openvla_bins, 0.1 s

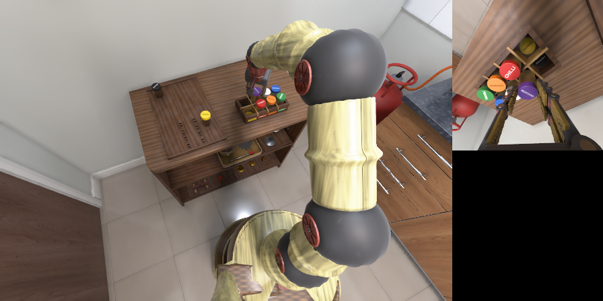R 141 -277 907, 12 12 99, -94 -30 15, 43. Camera 1535, 0 -47 -88

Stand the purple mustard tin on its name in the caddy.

128 129 130 128 128 128 71
